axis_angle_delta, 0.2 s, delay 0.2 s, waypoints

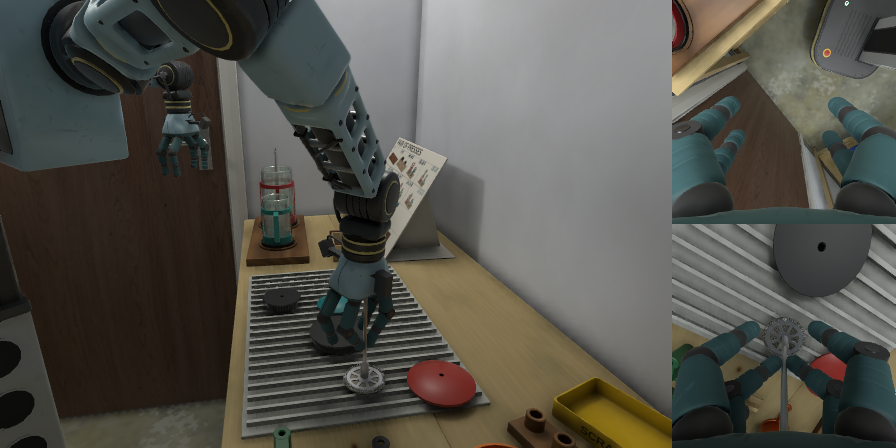R 254 -456 845, 1 8 -100, 99 -17 0, 43, tips 19 -29 131, 19 30 131, -19 9 129, -19 -10 129. L 383 203 999, 0 0 -100, -97 -26 0, 80, tips 19 48 131, 19 -48 131, -19 -48 131, -19 48 131. Base. Camera -177 -793 1201, 71 62 -32, 66 -76 -1

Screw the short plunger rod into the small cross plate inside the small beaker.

right position: 0.4 -0.1 -0.2; rotation: 0.00 0.00 -1.00 13.5; gripper: 4.2; thumb: 0.0 0.0 0.0; index: 0.0 0.0 0.0; middle: 0.0 -1.5 -0.7; ring: 0.0 1.5 -0.7
left position: 0.0 -0.1 0.0; rotation: 0.99 0.13 0.01 0.1; gripper: 8.0; thumb: 0.0 0.0 0.0; index: 0.0 0.0 0.0; middle: 0.0 0.0 0.0; ring: 0.0 0.0 0.0
base: 0.0 0.0 0.0
